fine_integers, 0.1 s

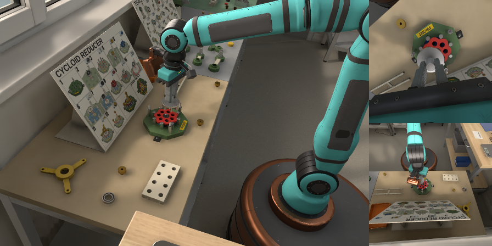R 645 7 853, 0 0 -100, 36 93 0, 19. Camera 461 851 1465, 11 -76 -64, -97 -23 10
64543,686,85291,5819,30867,-59,1905

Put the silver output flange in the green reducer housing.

65393,2338,82857,5816,30859,52,0
